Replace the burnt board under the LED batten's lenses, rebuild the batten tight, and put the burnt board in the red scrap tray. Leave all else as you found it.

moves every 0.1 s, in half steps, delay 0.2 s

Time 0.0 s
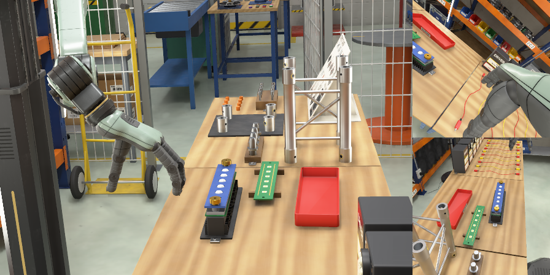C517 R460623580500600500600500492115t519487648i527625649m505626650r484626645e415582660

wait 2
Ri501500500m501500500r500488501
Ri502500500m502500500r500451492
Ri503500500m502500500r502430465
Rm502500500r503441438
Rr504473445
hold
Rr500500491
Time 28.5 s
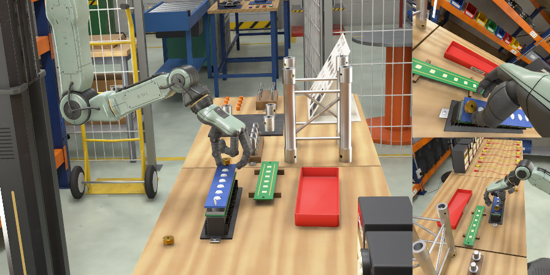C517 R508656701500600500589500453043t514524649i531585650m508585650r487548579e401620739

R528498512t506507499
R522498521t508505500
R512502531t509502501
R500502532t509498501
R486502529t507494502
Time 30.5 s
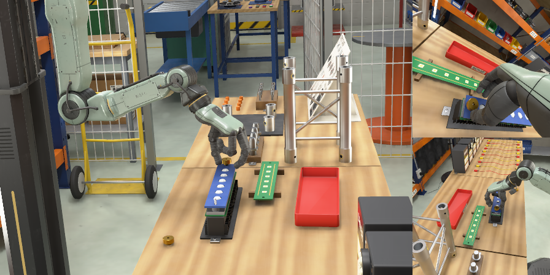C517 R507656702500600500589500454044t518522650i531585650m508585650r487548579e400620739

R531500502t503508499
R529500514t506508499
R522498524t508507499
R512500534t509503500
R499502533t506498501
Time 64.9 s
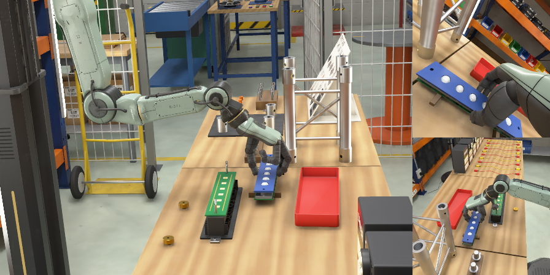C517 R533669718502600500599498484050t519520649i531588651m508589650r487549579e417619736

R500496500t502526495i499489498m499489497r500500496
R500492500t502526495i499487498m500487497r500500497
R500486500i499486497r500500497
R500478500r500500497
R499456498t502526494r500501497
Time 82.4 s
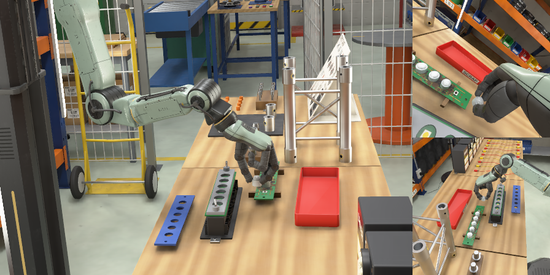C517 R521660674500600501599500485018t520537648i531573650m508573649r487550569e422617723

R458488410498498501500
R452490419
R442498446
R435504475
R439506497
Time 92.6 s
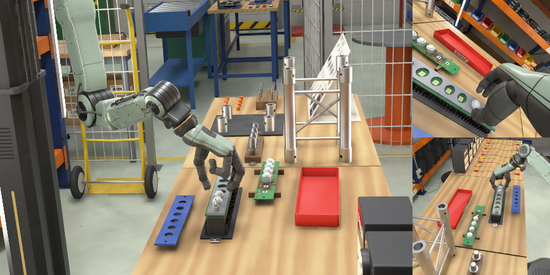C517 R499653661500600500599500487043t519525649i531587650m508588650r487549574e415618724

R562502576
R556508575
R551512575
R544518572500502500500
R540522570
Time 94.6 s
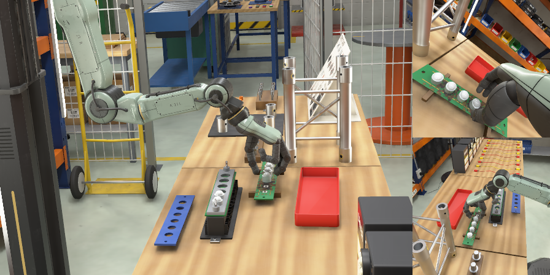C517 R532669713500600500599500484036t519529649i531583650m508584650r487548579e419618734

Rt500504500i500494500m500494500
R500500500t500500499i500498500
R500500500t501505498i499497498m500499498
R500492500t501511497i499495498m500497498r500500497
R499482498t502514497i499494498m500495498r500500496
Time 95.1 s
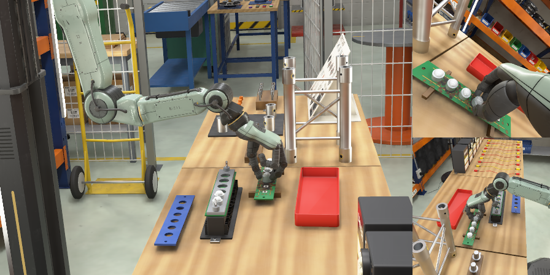C517 R532671713500600500599500484020t519535649i531574651m508574650r487548579e419619734

R496464491
R489450478i499493498r500500497
R477458447r500500497
R466478418500498500500r500500497
R460488406r500501497
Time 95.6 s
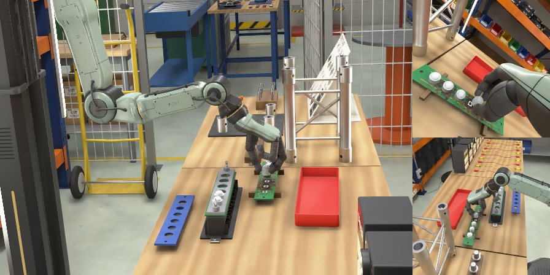C517 R530662709500600500599500484018t520538649i531574650m508574650r487549575e418618733

R459488404498498501500r500501497
R459486404
R460486406498498501500r500501497
R455490409
R451492417
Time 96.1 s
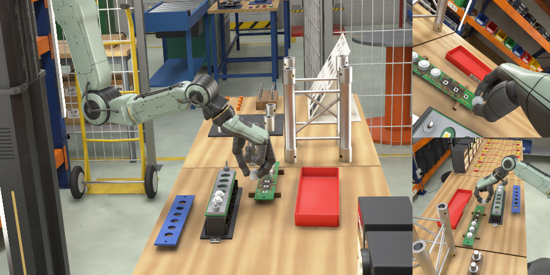C517 R519658683501600500599499486018t520538649i531574650m508574650r487550570e418618728

R443496445r499502499
R437502476501498502500
R437508498
R449508507498500501500
R472504505
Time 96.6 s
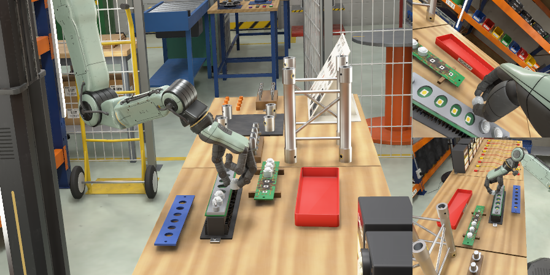C517 R504657668501600501599500487018t520538649i531574650m508574650r486552568e413619727

hold
hold
hold
R499502498
R497504500
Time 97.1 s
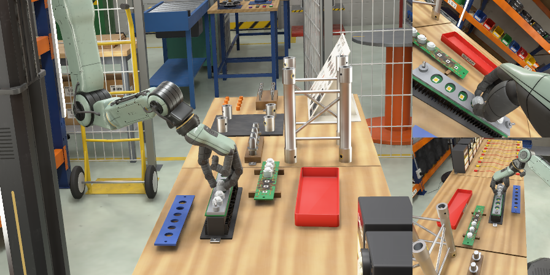C517 R499658668500600500599500487018t520538649i531574650m508574650r486552568e411619729

R499506498
R500508500
R500508500
hold
R500502500
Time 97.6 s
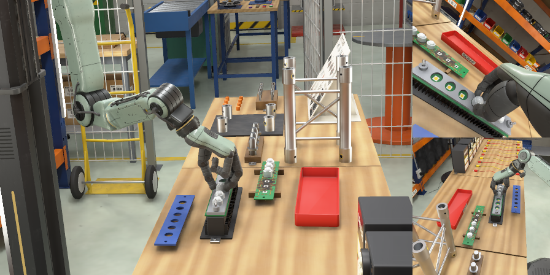C517 R499659668500600500599500487017t520538649i531574650m508574650r486552568e411619729

hold
hold
R500502500t501509497i499494498m500496498
Rt500503499i500498499m500499499
Rt500499500i500501500m500501500
hold
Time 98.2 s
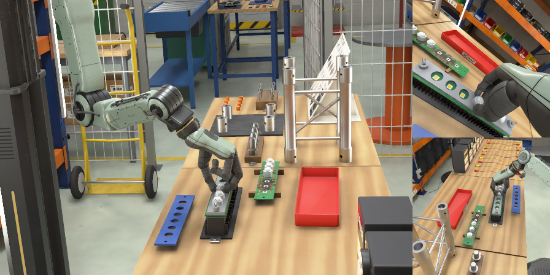C517 R499660668500600500599500487018t520537648i532574650m508574650r486552568e411619729

Ri500501500m500501500
R500498500t500499500i500501500m500501500
R500494500t500497500i500503500m500503500
R500488500t500493500i499507500m500507500r500498503
R502470503t500491500i499509500m500509500r501497507
R508456511t500492500i499509500m500509500r501497508
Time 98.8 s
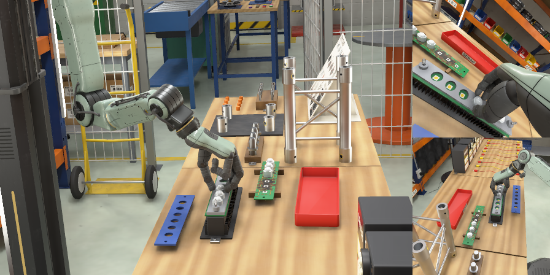C517 R499659668500600500599500487025t519534649i532578650m508578650r486552568e411619729

R531466537t500495500r500498507
R554486562r500499505
R563498575
R563500575r500500502
R559506576
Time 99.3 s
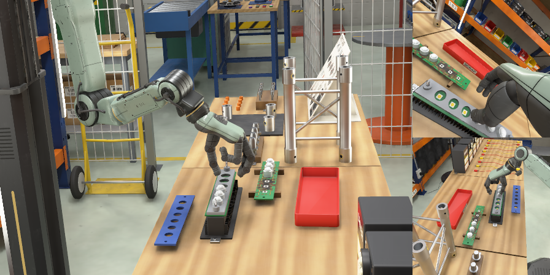C517 R509653680500600500599500487044t519525649i531588650m508588650r487548578e413619730

R552512573
R544518572502502499500
R539522573
R537526572
R537526569502502499500
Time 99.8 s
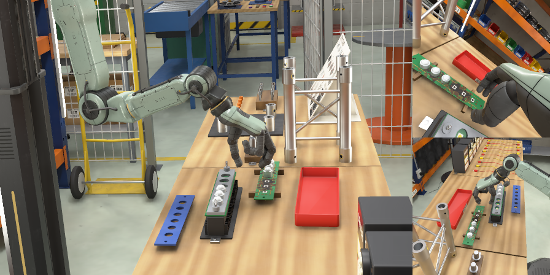C517 R522656701499600500599501486044t519525649i531588650m508588650r486548579e415619733

R537524569
R536524568499502498500
R531522561
R526518550
R514510527502500499500
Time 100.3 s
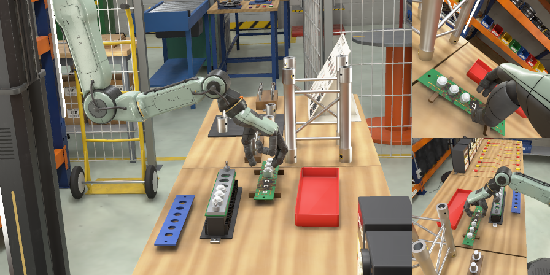C517 R532663719499600499599500484044t519525649i531588650m508588650r486548579e418619736

hold
R500498500
hold
hold
hold
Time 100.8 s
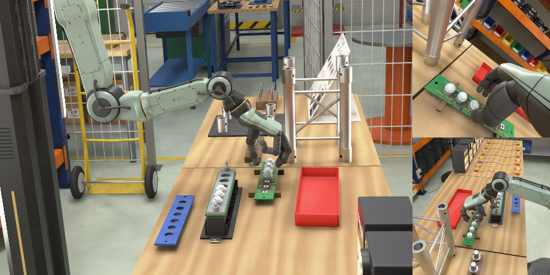C517 R534664723500600500599500484044t519525649i531588650m508588650r486548579e419618736

R499518498t500504500i500496500m500496500
R498532497t500507500i500492500m500493500
R497530500t500510500i500490500m500490500
R500520500t500511500i500489500m500489500
R500510500t500510500i500494500m500493500
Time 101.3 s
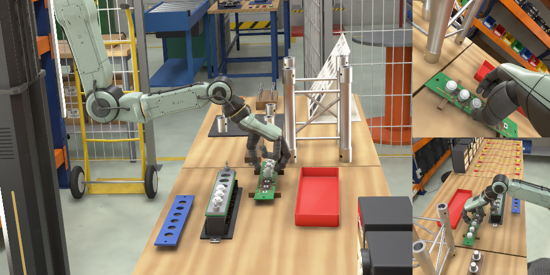C517 R534669723500600500599500484031t519531649i531581650m508581650r486548579e419619736

Rt500503500i500494500m500495500
Rt500501499i500498499m500498499
Rt501506498i499495499m499496498r500501498
Rt501512496i499495498m499495497r500500496
Rt501513496i499495498
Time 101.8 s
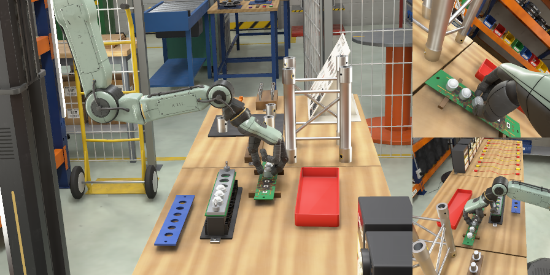C517 R534671723500600500599500484019t519536649i531574650m508574650r486548579e419619736

R500492500t501513497i499493498m500494498r500500497
R499482498r500500497
R496464491r500500497
R489450478r500501497
R477458447r500501497
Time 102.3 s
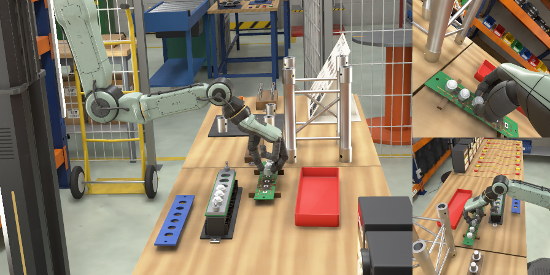C517 R533666722500600500599500484018t519537649i531574650m508574650r486548573e418619736

R464478418
R459488404500498500500r500501497
R459488404
R459488404500498500500
R458488407r500502498
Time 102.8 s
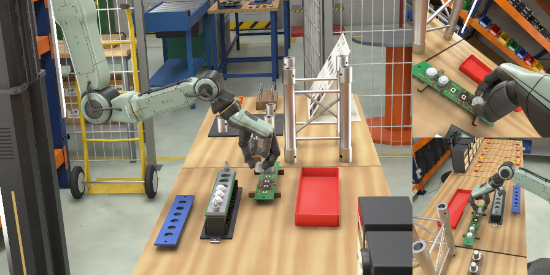C517 R524659701501600500599499485018t519537649i531574650m508574650r486550569e416619733

R455488409498498501500
R451490417
R442498446
R435504475
R436506496
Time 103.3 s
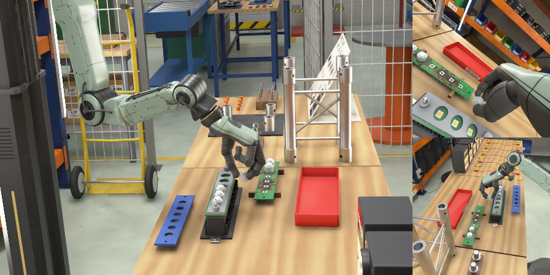C517 R513657679501600500599499487018t519537649i531574650m508574650r486552567e415619729

R449506504
R472504505
hold
hold
hold
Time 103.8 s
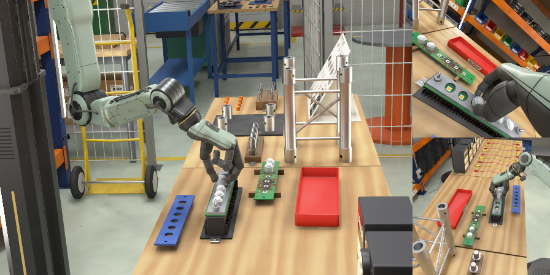C517 R500658678501600500599499487018t519537649i531574650m508574650r486552567e407620734

R500504500
R498506501
R498506501
R500508500
R500508500
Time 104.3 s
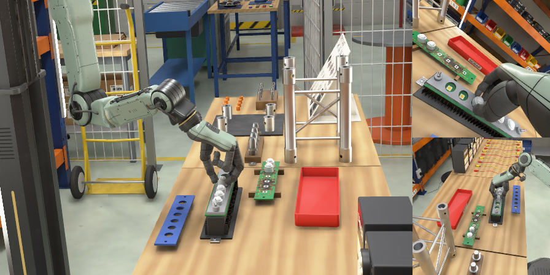C517 R500659678500600500599500487018t519537649i531574650m508574650r486552567e407620734

R500504500
hold
hold
R500502500t500506498i499496499m500497499
R500504500t501500500i500499500m500499500
Rt500499500i500501500m500501500
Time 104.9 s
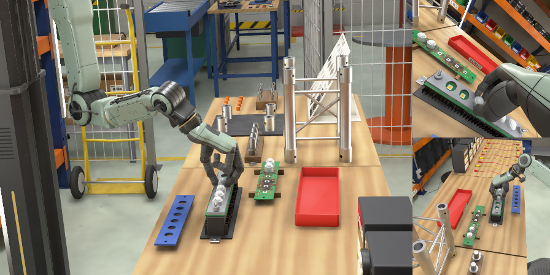C517 R500660678500600500599500487018t519537649i531574650m508574650r486552567e407620734

hold
R500498500t500500499i500502500m500502500
Rt500499500i500502500
R500494500t500495500i500506500m500505500r500500501
R500488500t500492501i500509500m500508500r500498505
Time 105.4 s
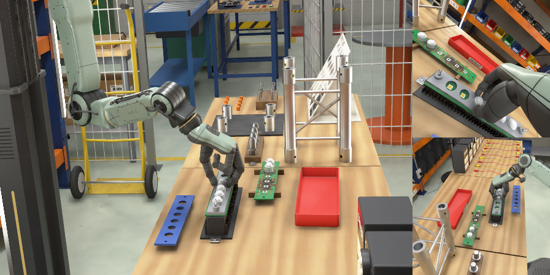C517 R500660678500600500599500487022t519535648i531576650m508576650r486552567e407620734

R502470503t500490500i500510500m500510500r500499506
R510456510t500494500m500508500r500499506
R531466537m500504500r500499506
R554486562t500499500r500499505
R563498575r500498505
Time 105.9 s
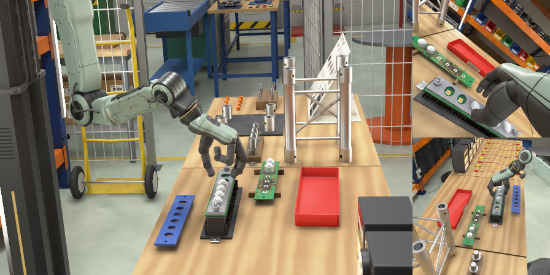C517 R503653682500600500599500487043t519525649i531587650m508587650r486550575e408620733

R563502575
R558506574
R551512575
R545518574
R541522571502502499500
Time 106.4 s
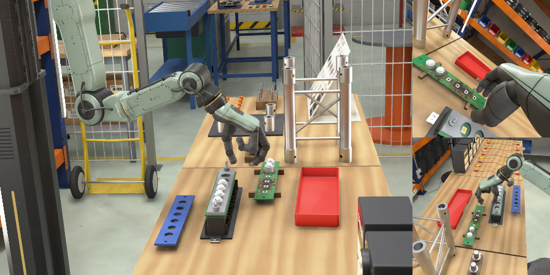C517 R519654703500600500599500487044t519525649i531587650m508588650r486548580e413619734

R539524568
R537526569
R537526569500502500500
R536524568
R533520560
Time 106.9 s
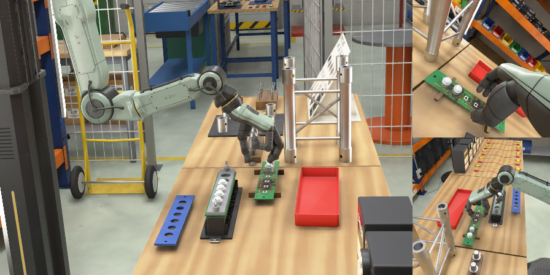C517 R530661722499600500599501485044t519525649i531587650m508588650r486548580e417619736

R525518549502502499500
R514510527
R504502509
hold
hold
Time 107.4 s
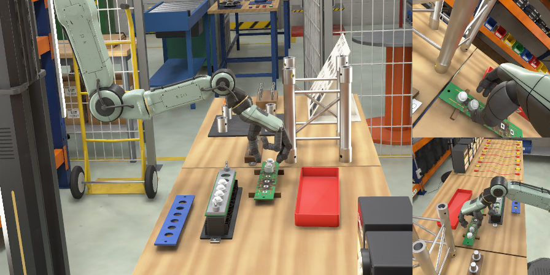C517 R536665733499600500599501484044t519525649i531587650m508588650r486548580e420618738

R499516498t500502500i500497500m500498500
R499532498t500506500i500494500m500494500
R499532498t500509500i500491500m500491500
R499520498t500511500i500489500m500490500
R500510500t500511500i500493500m500489500
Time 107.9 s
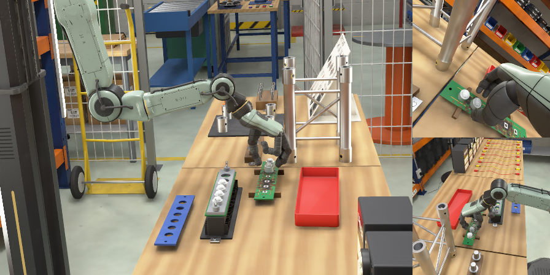C517 R535670733499600500599501484033t519530649i531582650m508582650r486548580e420618738

R500502500t500504500i500493500m500494500
Rt500500499i500498499m500499499
R500498500t501505498i499496498m500498498r500500499
R500492500t501511497i499495498m500497498r500500496
R499482498t501510498i499496499
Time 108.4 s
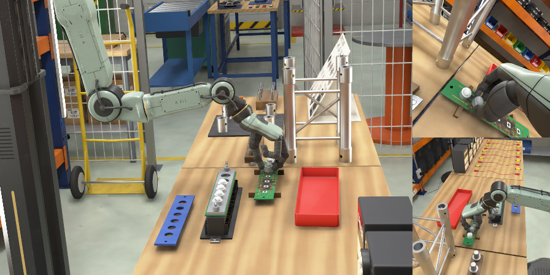C517 R535671733500600500599500484020t519535649i531574650m508574650r486548579e419618738

R496464491r500500496
R491450477t501508498i499495499r500500497
R477460447500498500500r500500497
R462478419t501510497i499494498m500496498r500501497
R457486405500498500500t501511497i499493498m500495498r500501497
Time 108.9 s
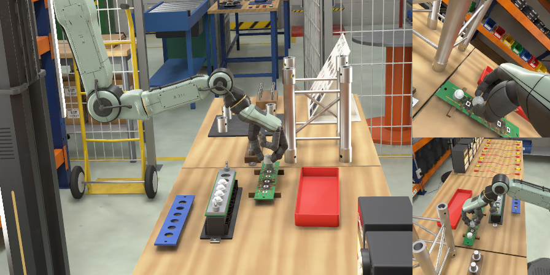C517 R533661727500600500599500484018t519537648i531574650m508574650r486548573e418619737

R456488404r500501497
R459488404498498501500r500501497
R457490405
R455488409r500501498
R449490418500498500500
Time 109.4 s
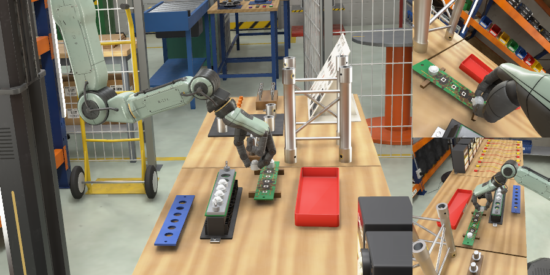C517 R521658700500600500599500486018t519537648i531574650m508574649r486550569e414619734

R442498446
R434504476
R438506495
R449506504
R472506505
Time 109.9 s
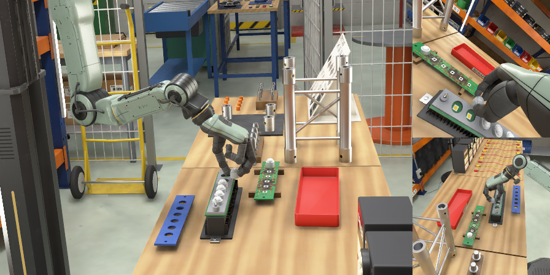C517 R505657688501600500599499487018t519537648i531574650m508574649r486551568e406620736

R491504501500500503500t501508498i499495498m499497499r500501499
hold
R503498500i499495499r500501500
Rm500497499
R498502501
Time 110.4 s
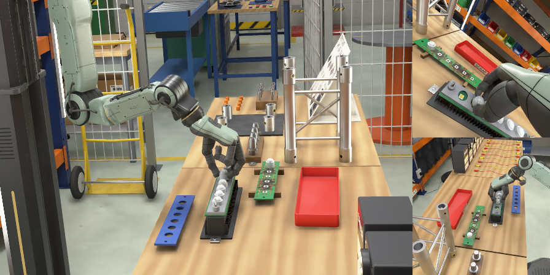C517 R502658688500600500599500487018t519537648i531574650m508574649r486552567e404620737

R497506500
R499508498
R502508499
R500506500
R500504500
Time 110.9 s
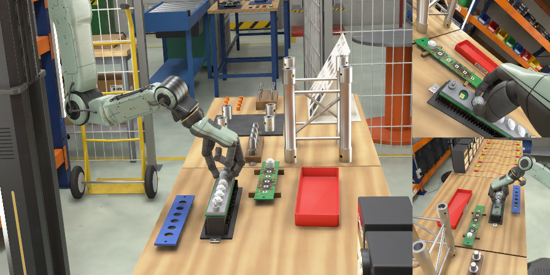C517 R501660688500600500599500487018t519537648i531574650m508574649r486552567e404620738

hold
hold
R500504500t501507498i499495498
Rt500502500i500498500m500499500
R500504500t500499500i500501500m500501500
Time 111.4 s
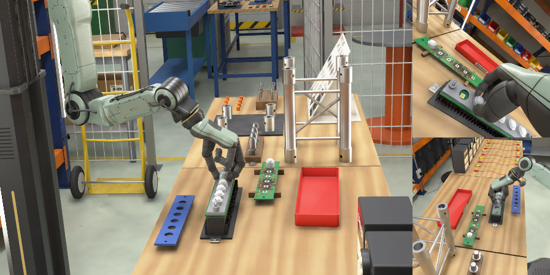C517 R501660688500600500599500487018t520537648i531574650m508574649r486552567e404620738

hold
R500500500i500502500m500501500
R500498500t500499500i500502500m500502500
R500494500t500497500i500504500m500504500
R500488500t500493500i500508500m500507500r500499503
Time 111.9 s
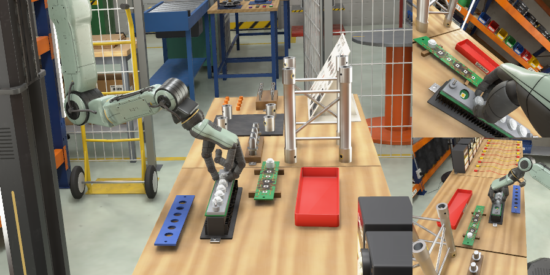C517 R501660688500600500599500487022t519535649i531576650m508576650r486552567e403620738

R504470502t500491500i500510500m500509500r500499506
R510456510t500492500i500509500m500508500r500499506
R531466537r500499507
R552488563r500499505
R563498575i500500499r500498505
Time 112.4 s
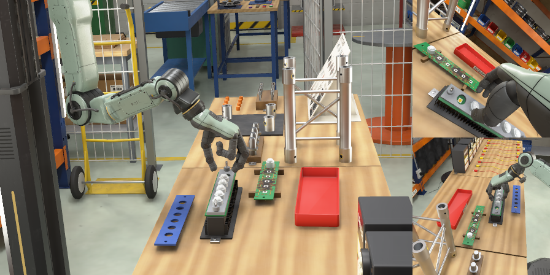C517 R504653692500600500599500487043t519525649i531588650m508587650r486550574e405620737

R564500577
R558506574
R552512573
R545518574500502497500
R541524571
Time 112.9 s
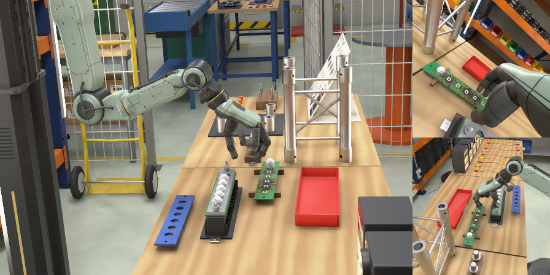C517 R521654713499600500599501487044t519524649i531588649m508587650r486548579e411619736

R537526569502502499500
R537524569
R539524568
R538524567502502499500
R533520560
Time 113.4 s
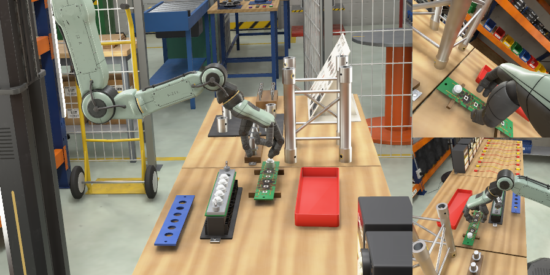C517 R532661732499600500599501485044t519524649i531588649m508587650r486548579e417619738

R526518550
R515510528
hold
R499500498500500500500
hold
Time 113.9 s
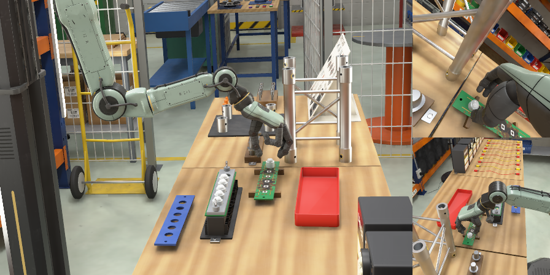C517 R537665743500600500599500484044t519524649i531588649m508587650r486548579e422618740

hold
R500516500t500502500m500499500
R499532498t500505500i500496500m500495500
R499530498t500509500i500493500m500492500
R499520498t500510500i500490500m500490500
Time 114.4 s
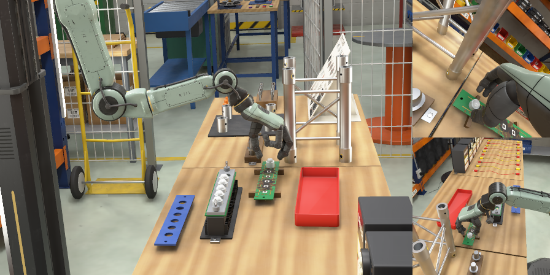C517 R537668743500600500599500484041t519526649i531587649m508586650r486548579e421618739

R500510500t500511500i500489500m500489500
Rt500509500i500490500m500495500
Rt500503500i500496500m500495500
Ri499501500m500498499
Rt501507497i499499499m500496498r500500498
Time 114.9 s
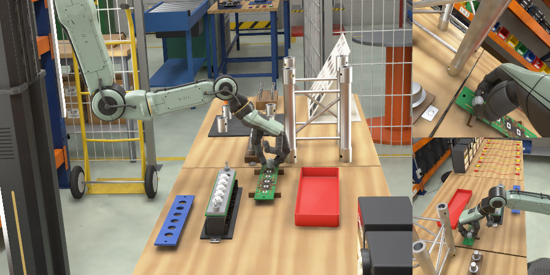C517 R537671742500600500599500484019t519537649i531575650m508575650r486548579e421618739

R500498500t502512496i499496498m500495497r500500496
R500492500t501512496i499495498
R499482498i499494499m500494498r500500496
R496464491i499494499r500500497
R490450475r500500497
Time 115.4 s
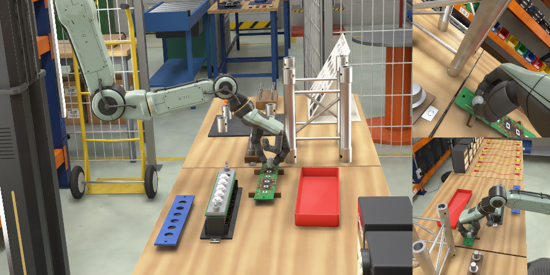C517 R537669742500600500599500484018t520538648i531576650m508574649r486548575e421618739

R476460446r500501497
R462478419500498500500
R457486405r500501497
R456488404
R457486405498498501500r500501497
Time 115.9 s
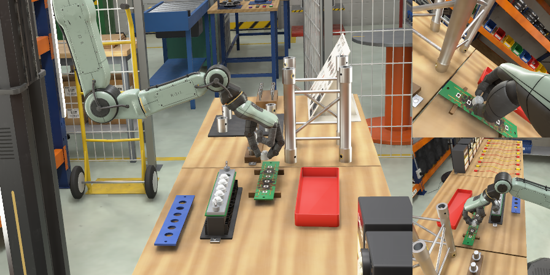C517 R530660726500600500599500485017t520538648i531575650m508574650r486549571e415619737

R456488406
R455490409
R451490417500498500500r500501499
R440496447
R434504476
